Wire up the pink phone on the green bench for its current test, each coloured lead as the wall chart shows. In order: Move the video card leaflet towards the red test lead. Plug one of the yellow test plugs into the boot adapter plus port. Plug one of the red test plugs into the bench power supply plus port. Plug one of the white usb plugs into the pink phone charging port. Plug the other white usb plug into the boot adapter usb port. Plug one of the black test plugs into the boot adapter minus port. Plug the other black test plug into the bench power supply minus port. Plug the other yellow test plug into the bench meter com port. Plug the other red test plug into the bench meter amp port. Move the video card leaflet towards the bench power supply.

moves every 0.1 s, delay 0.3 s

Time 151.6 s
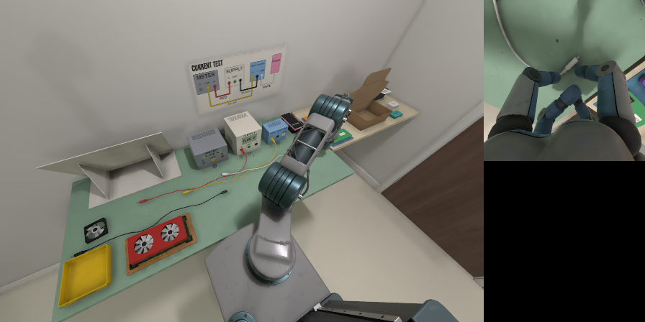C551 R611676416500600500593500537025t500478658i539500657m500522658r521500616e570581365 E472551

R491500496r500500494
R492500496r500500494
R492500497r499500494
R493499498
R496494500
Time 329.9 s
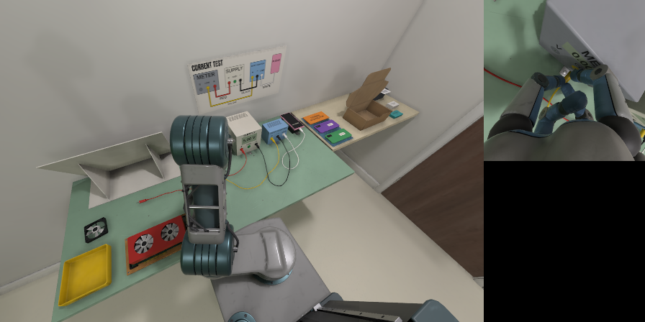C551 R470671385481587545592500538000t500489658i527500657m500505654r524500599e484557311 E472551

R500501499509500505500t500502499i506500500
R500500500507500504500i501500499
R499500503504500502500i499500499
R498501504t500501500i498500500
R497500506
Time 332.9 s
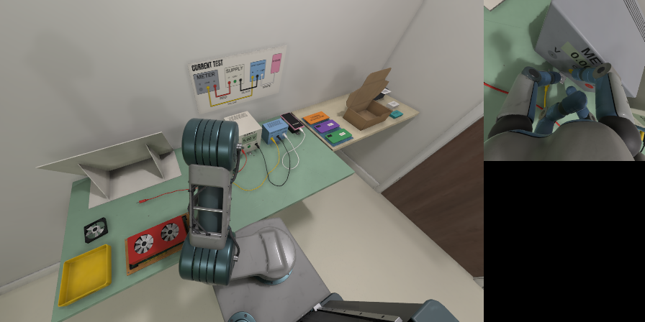C551 R469672385473575560592501539022t500478657i532500657m500519657r524500599e489560312 E472551

Ri512500503
Ri511500503
Ri510500503
Ri509500503
R500499502i508500503
R502498497i508500503
R504497492500499500500
R504499490500495500500i507500502
R502502493500491500500i499500499
R501504496500487500500i495500498
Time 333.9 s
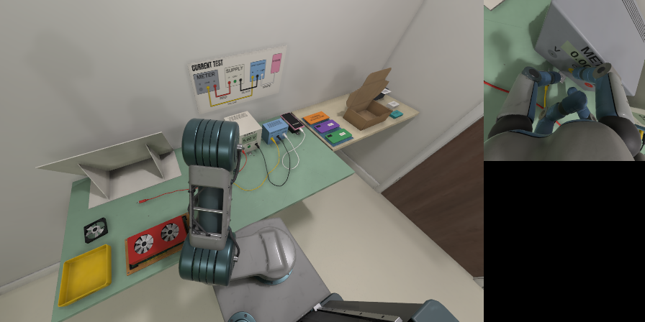C551 R470671384473575560592501539025t500478657i535500659m500522657r524500599e489560311 E472551

R500504497500484499500i494500498
R500504496500483499500
R499504496500483500500
R499505497500483500500
R500505498500485500500
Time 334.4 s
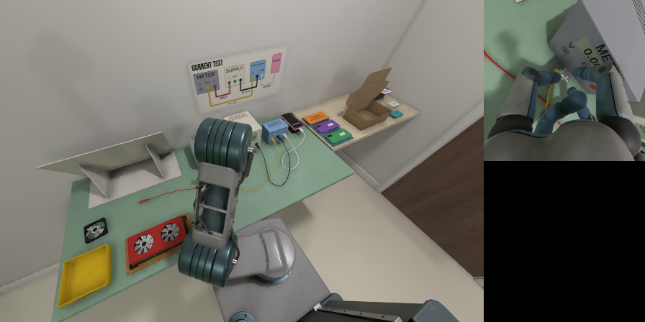C551 R470672381462575554582500558025t500478657i534500658m500522657r524500599e494561312 E472551

R499506499500489500500
R498507500499492500500
R497509501
R497510502
R498510501
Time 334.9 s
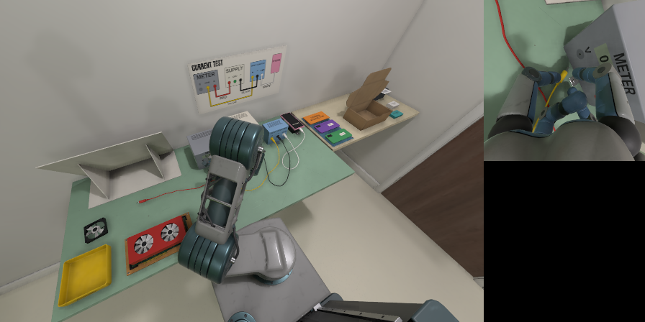C551 R469675379450575542564500577025t500478657i533500658m500522657r524500599e500565318 E472551

R499508501
R500505500
hold
Rm500501500
hold
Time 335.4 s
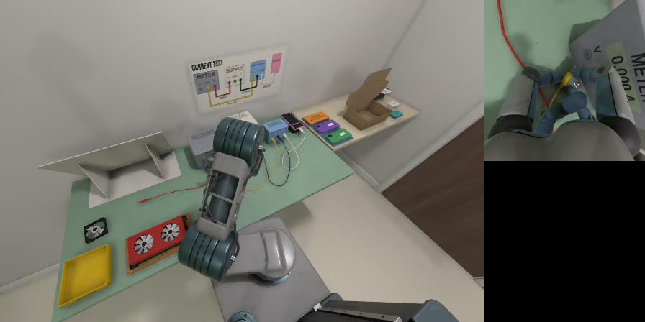C551 R468680380449576541562500578025t500478657i533500658m500522657r524500599e501569322 E472551

Rt500508500
Rt500509501m500493500
Rt500509501
Rt500509500
Rt500509500
Rt500510499
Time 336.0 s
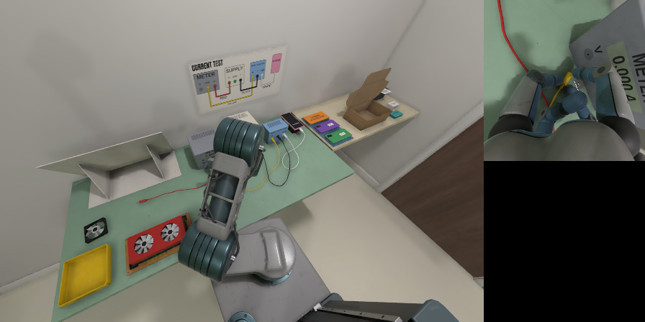C551 R468680380449576541562500578015t500485658i533500658m500519657r524500599e501569322 E472551

R501501501t500509498m500498500
Rt500505497
Rt500497498
Rt500491500
Rt500491499
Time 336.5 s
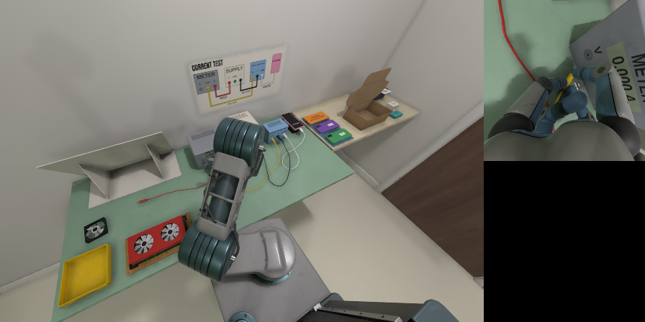C551 R468680380449576541562500578003t500495659i533500658m500518659r524500599e502569322 E472551

Rt500492499
Rt500501500
Rt500504501
Rt500505501
R500500499t500503500
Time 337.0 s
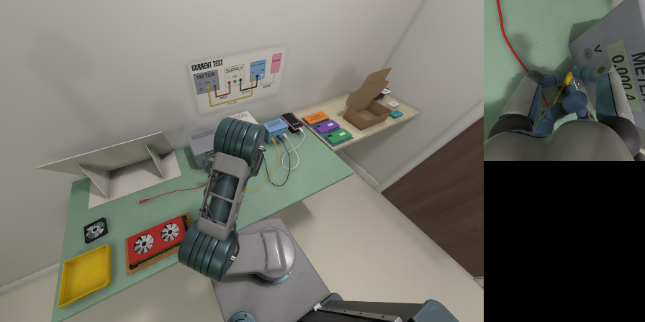C551 R468680380449576541562500578011t500485657i533500658m500515658r524500599e502569322 E472551

R504499497500499500500t500504499
R508497493t500504499m500499500
R510496489499498499500t500502499m500499500
R510497486498495497500t500499500
R509499485497493495500
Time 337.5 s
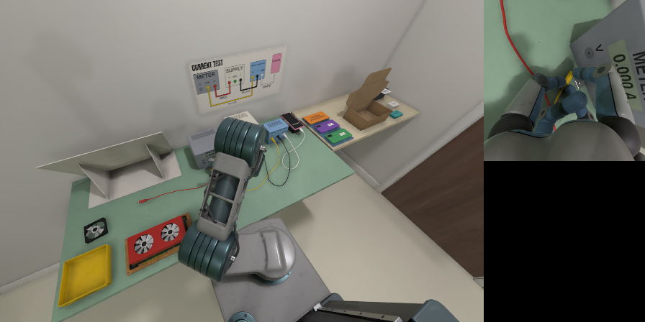C551 R469680379449576540562500579003t500492657i533500658m500514658r524500599e502569322 E472551

R509499484496492494500t500498501
R509499482496492494500
R508499482496492494500
R507500482496491494500e496491496
R506500483496491494500e495489498
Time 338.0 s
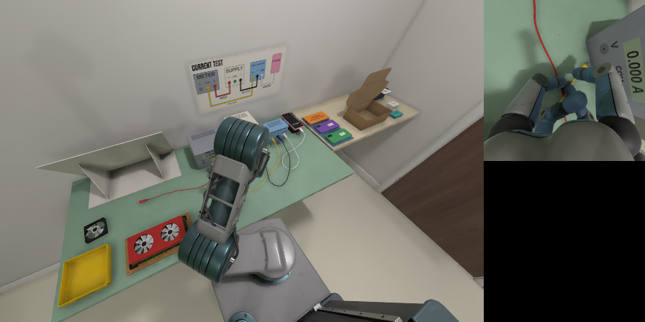C551 R474678371451581532553499585003t500491657i533500658m500513658r524500599e503565317 E472551

R505501484497492494500e495493497
R504501484497492494500
R503501484497492494500
R502502486498493495500
R501501491498496497500
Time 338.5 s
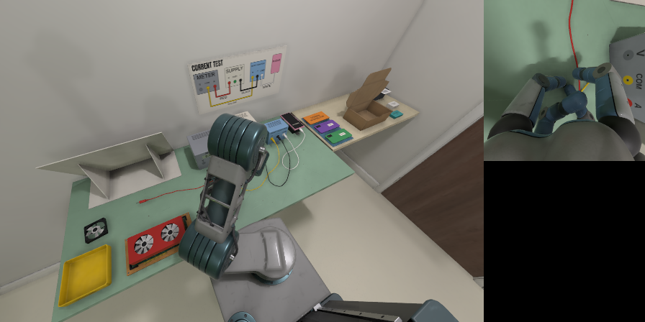C551 R478679361456588519539500592003t500491658i533500658m500513658r524500599e501561314 E472551

R501500497
hold
hold
Rt500490499m500504500
Rm500507500
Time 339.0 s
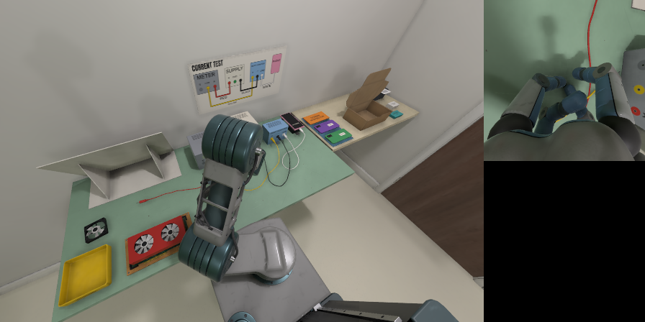C551 R479679356460591513532500595003t500491658i533500658m500513658r524500599e499560312 E472551

Rt500489500
Rm500505500
Rm500503500
hold
hold
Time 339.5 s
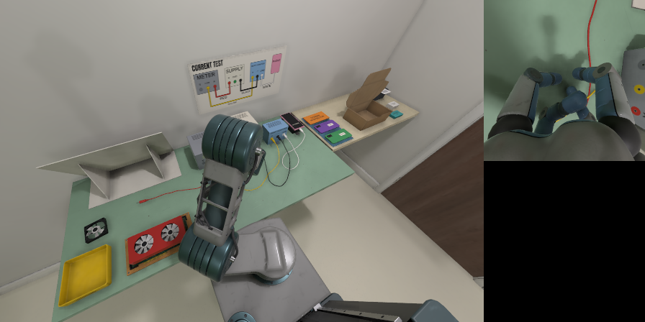C551 R479679356460591513532500595021t500479657i533500658m500519658r524500599e499560312 E472551

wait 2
R496493507
R492488515501502501500
R490490521503506504500
R490496524504510507500
R489500526505512509500
R487501528505513510500
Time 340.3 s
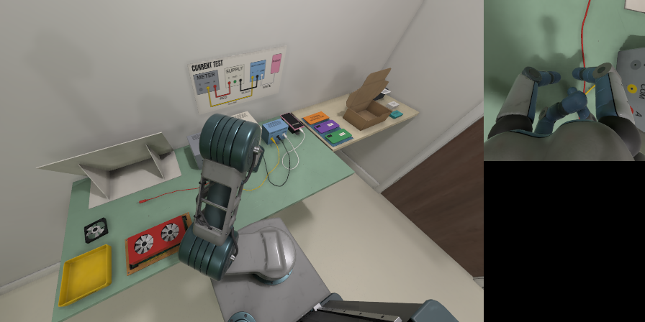C551 R477677359460590514533500594025t500477657i533500658m500522658r524500599e497559312 E472551

R487500527505513510500
R488500525505512510500
R490500521505510508500
R493501516504508506500
R496500508503505503500
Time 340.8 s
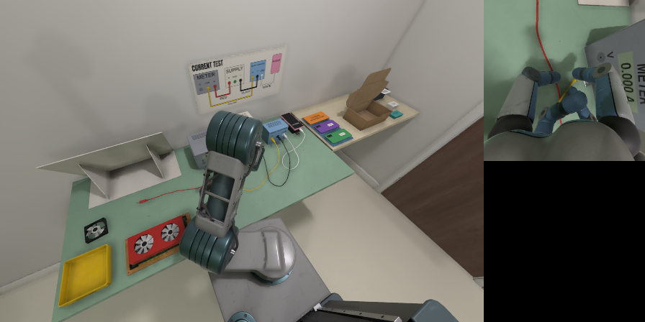C551 R471676373451582530552500585025t500477657i533500658m500522658r524500599e499562319 E472551

hold
R500500500
hold
hold
R499503502500498500500
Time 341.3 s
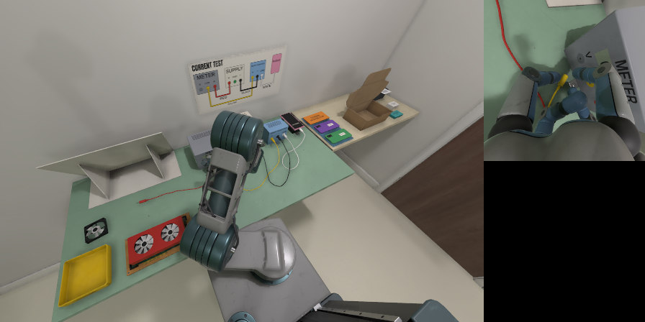C551 R467676380449575541562500578025t500477657i533500658m500522658r524500599e500565323 E472551

R497506504500497500500
R497507505500497500500
R498506503500497500500
R499506501
R500505501
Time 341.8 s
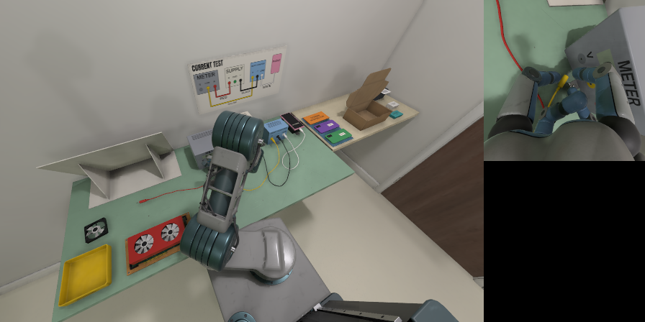C551 R467677381448575540560500580025t500477657i533500658m500522658r524500599e501566325 E472551

R500503500
hold
hold
Rt500510501m500493500
hold
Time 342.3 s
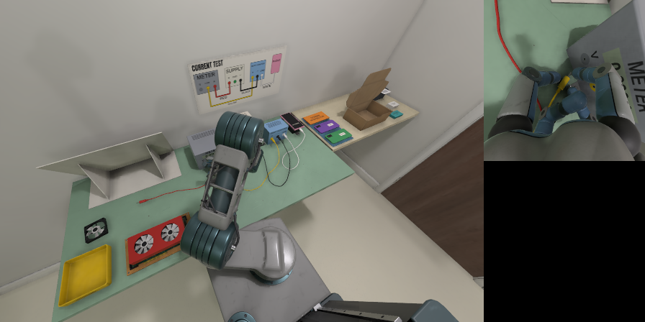C551 R466680382447575538558500581025t500477657i533500658m500522658r524500599e502569327 E472551

Rt500511499m500493500
Rt500512497m500491498
Rt500507498m500490497
Rm500489496
Rm500488495
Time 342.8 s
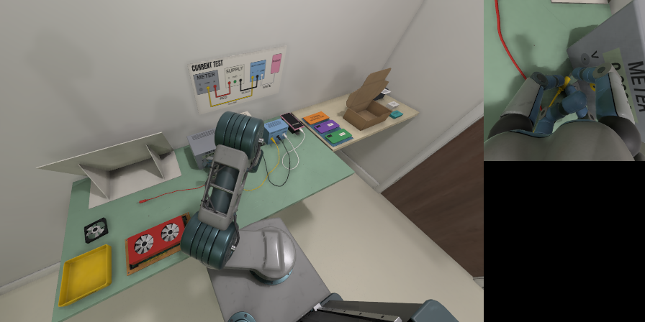C551 R466680382447575538558500581007t500489658i533500658m500515658r524500599e502569327 E472551

hold
Rt500504497
Rt500505496
Rt500506495
hold
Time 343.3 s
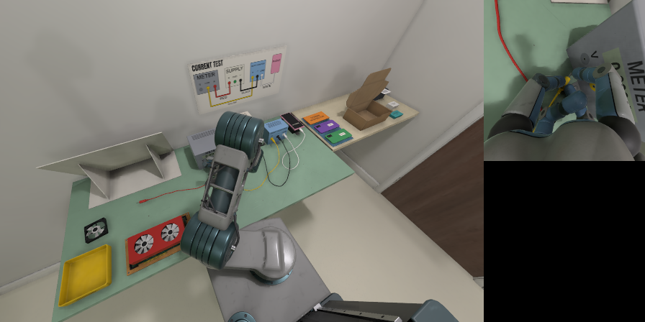C551 R466680382447575538558500581003t500490658i533500658m500512658r524500599e502569327 E472551

hold
R504501498e502501496
R507500495
R509500493
R510499494499499499500
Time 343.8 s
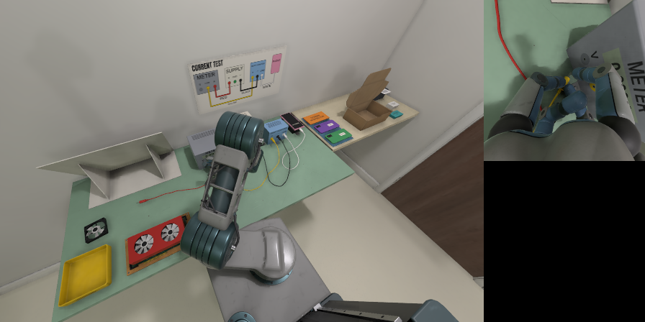C551 R466680382447575538558500581002t500490656i533500658m500512658r524500599e502569327 E472551

R511499493498498498500
R511498492498497497500
R510498490498496497500t500497504
R508498488498495497500t500496505m500494497
R506499485498495497500t500497503m500494497
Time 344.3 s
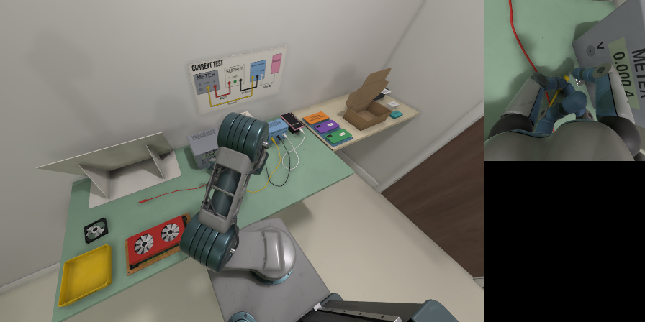C551 R471679378447577536556500583000t500493655i533500658m500509657r524500599e504568325 E472551

R504500483498494497500t500501499m500494497
R503500482498493497500m500494497
R504500483498493497500
R503500483498494498500t500503498
R502500483499494498500
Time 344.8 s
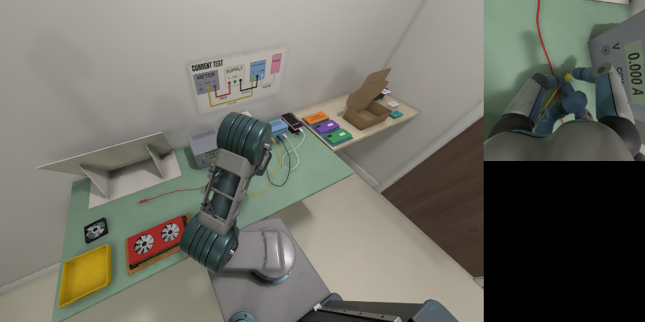C551 R475679371448581529548500588000t500488659i533500658m500504655r524500599e504565321 E472551

R502501484499494498500t500502499
R502502484499493499500
R502502485499494499500t500503499
R501503485499495499500t500504498
R500503490499496499500t500506497
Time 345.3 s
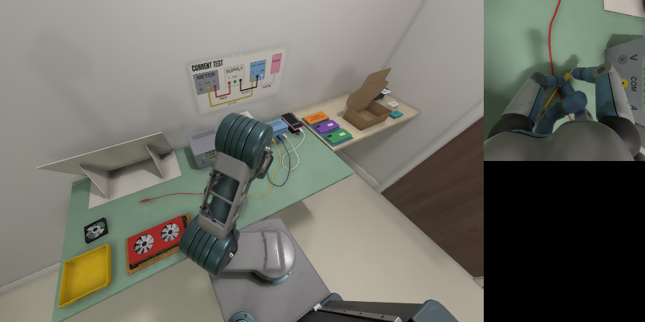C551 R476679361449583521538500593000t500488658i533500658m500504655r524500599e504563317 E472551

Rt500507497
Rt500507497
hold
Rt500505498
R499501500t500499500m500495497
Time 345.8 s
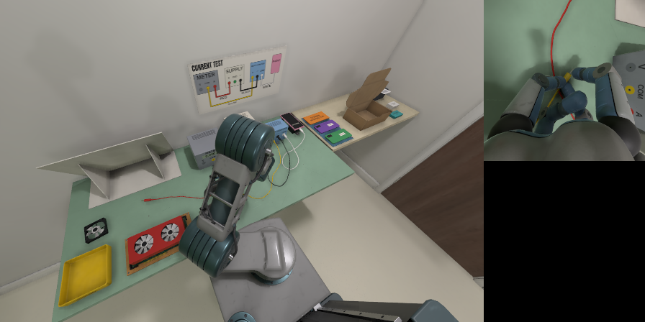C551 R477679357448584517531500595000t500491657i533500658m500505655r524500599e504562315 E472551

R499494500m500499499
R499487500499500498500t500498500i501500500m500502500r499500501
R500487501498500493500t500489500i506500500m500514501r491500518
R499492501497499489500t500479500i518500500m500527502r469500538
R498495501496498486500t500470500i527500500m500535502r446500549
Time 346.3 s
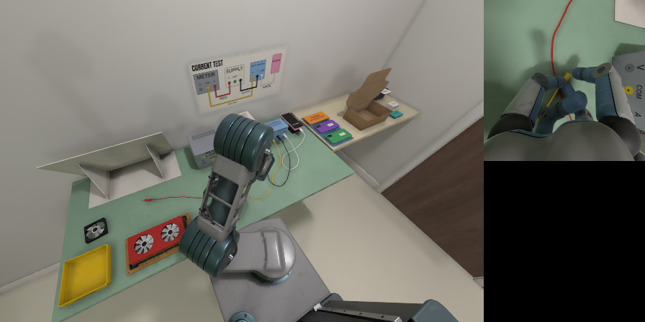C551 R477677356449584517531500595000t500490657i533500658m500505655r524500599e504561314 E472551

R499496501495498484500t500475500i519500500m500528501r455500535
R499496502495499483500i507500499m500516500r464500519
R499496502495499483500i497500500r477500510
R498496501495498483500t500499500i493500500r485500506
R498496501496498483500i491500500r491500503
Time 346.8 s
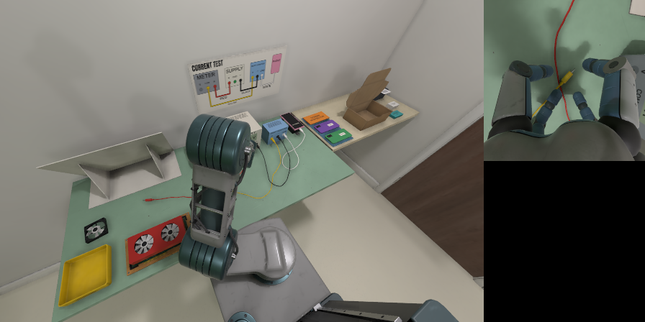C551 R477674356469595509529500596065t500457658i557500658m500541658r476500650e493556308 E472551

R498497501496498484500i491500500
R499497501496498485500
R499498501497499488500r498500501
R499499500498499491500
R500499500498499495500
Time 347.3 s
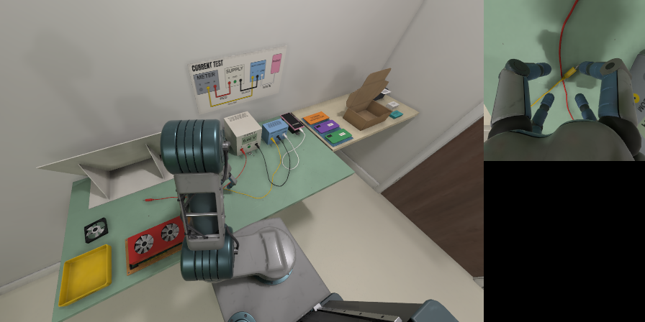C551 R477672357499600501526500597071t500455657i547500658m500545657r457500657e483555306 E472551

R500500500499500498500
R500500500
hold
Rt500511500m500491501r511500500
Rt500513502m500494502r506500502
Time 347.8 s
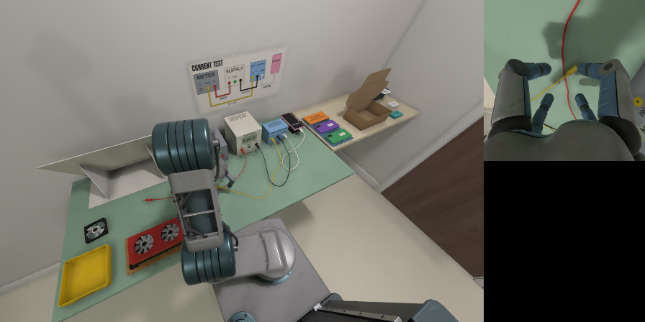C551 R477671357510599497525500597071t500455657i545500658m500545657r455500658e478557307 E472551

Rt500513501m500494502r516500496
Rt500514499m500492501r516500495
Rm500491500r516500495
Rm500489499r515500494
Rm500489498r514500493
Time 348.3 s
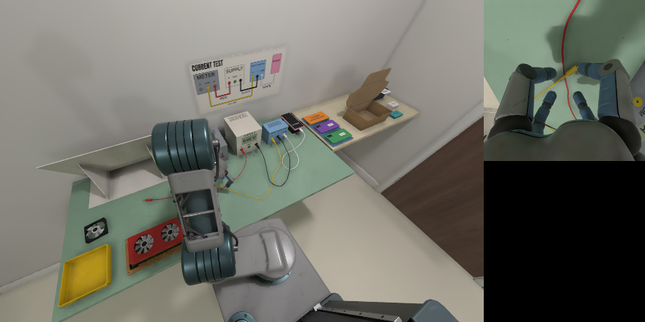C551 R477671357510599497525500597050t500469659i545500658m500538659r467500657e478557307 E472551

Rr514500492
Rm500495499r513500492
Rr513500491
Rr512500491
Rr512500490
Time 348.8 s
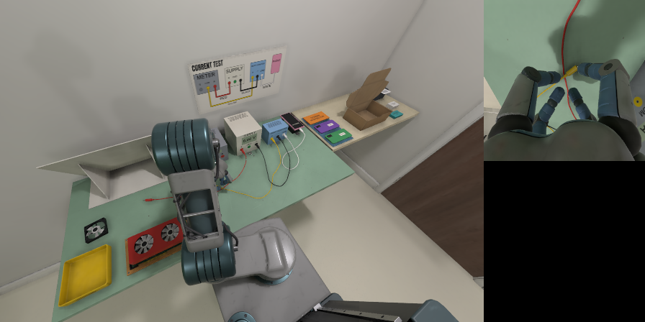C551 R477671357510599497525500597027t500478657i545500658m500524658r490500647e478557307 E472551

Rr511500489
R500501501r510500489
R500507501500503500500r510500488
R499512501500505501500r509500488
R499513501500505501500r508500488
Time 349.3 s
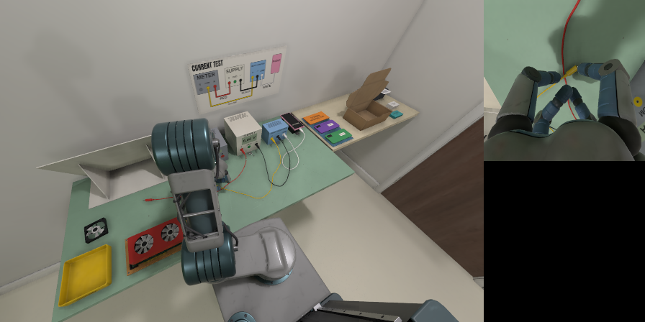C551 R477671357510599497525500597025t500478657i545500658m500522657r508500632e478557307 E472551

R500512500r507500487
R500510500501501500500r507500487
R500508500r505500489
R500504500r502500491
Rr501500493
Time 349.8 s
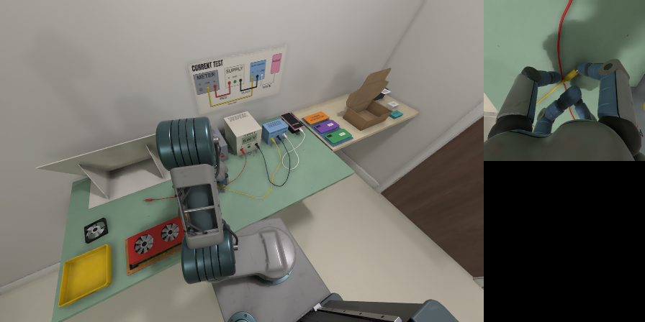C551 R477677357509600497531500595025t500478657i545500658m500522657r521500614e477559311 E472551

Rr500500494
Rr500500495
Rt500509501m500493500
Rt500510501
Rt500511500m500493500
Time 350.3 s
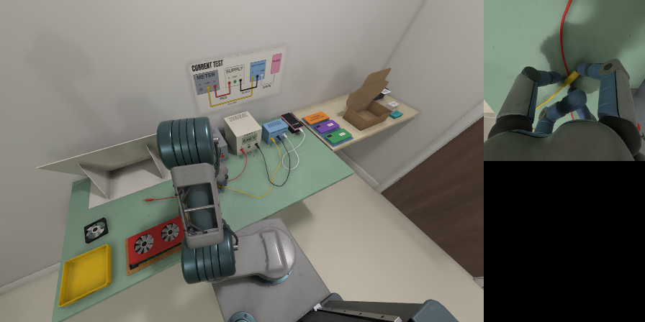C551 R477679357509600498531500595025t500478657i545500658m500522657r524500601e477560312 E472551

Rt500506499m500491498
Rm500490497
Rm500491497
Rt500503499m500490496
Rt500505498m500489496
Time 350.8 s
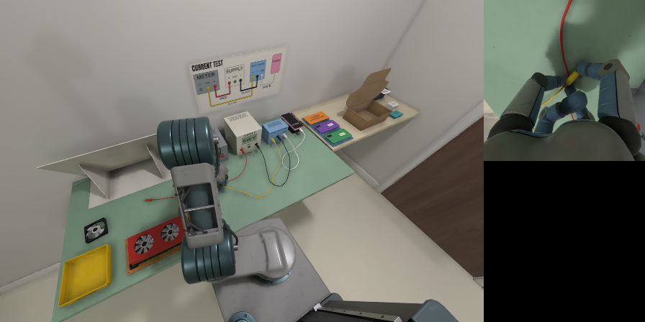C551 R477679357509600498531500595004t500489658i545500658m500513657r524500599e477560312 E472551

Rt500507497m500488495
R500501500t500509496m500487493
Rt500511494m500485491
Rt500512493
hold
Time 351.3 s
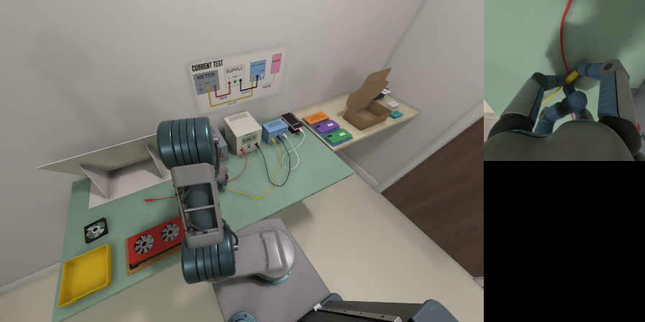C551 R477679357509600498531500595001t500488659i545500658m500509657r524500599e477560312 E472551

R500500500
R500495500
R500491500t500502499m500495496
R500488500m500493495
R500488500t500504498m500492494
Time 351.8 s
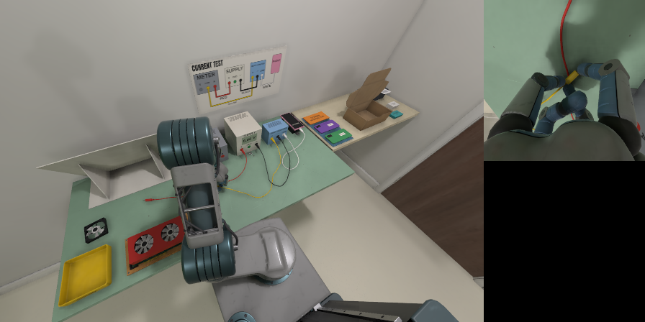C551 R477678357509600497531500595001t500489658i545500658m500509657r524500599e477559312 E472551

R500487500t500506498m500488493
R500488500t500508497m500486491
R500493500t500511496m500486492
hold
hold
